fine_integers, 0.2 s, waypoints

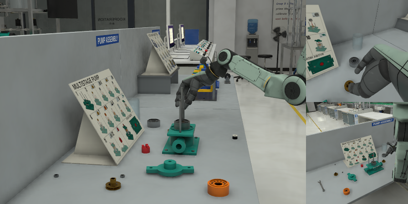R 608 -347 121, 40 34 -85, 64 -77 0, 17, tips 20 30 149, 20 80 150, 8 52 90, -13 48 80. Base. Camera 432 1219 448, 18 -96 -20, -98 -18 -1
60821,-34689,12054,-26827,-9652,-7644,1745,1969,2976,14891,2024,8029,15027,797,5232,8957,-1343,4816,7977,0,0,0

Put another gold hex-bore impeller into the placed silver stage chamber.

61843,-36548,8629,-26354,-10611,-7554,1351,1965,3256,14841,2018,7816,14976,851,5251,8937,-1344,4812,7917,11,0,0
